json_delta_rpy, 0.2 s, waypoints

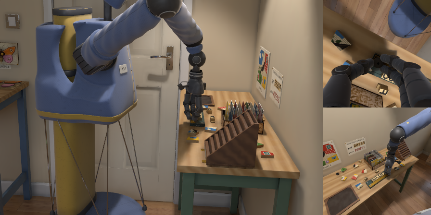R 527 -135 866, 0 0 -100, -58 82 0, 14, tips 0 -19 176, 15 17 178, -15 17 178. Base. Camera 824 -1874 1414, -24 93 -28, 97 26 3

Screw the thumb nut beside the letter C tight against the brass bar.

{"arm": {"position": {"x": -0.6, "y": 0.2, "z": 0.7}, "rotation": {"roll": 0.0, "pitch": 0.1, "yaw": -24.5}, "grip": 0.00, "thumb": {"thumb_x": 0.0, "thumb_y": 11.0, "thumb_z": -4.0}, "index": {"index_x": 0.0, "index_y": -8.0, "index_z": -3.0}, "middle": {"middle_x": 0.0, "middle_y": -9.3, "middle_z": -3.2}}}
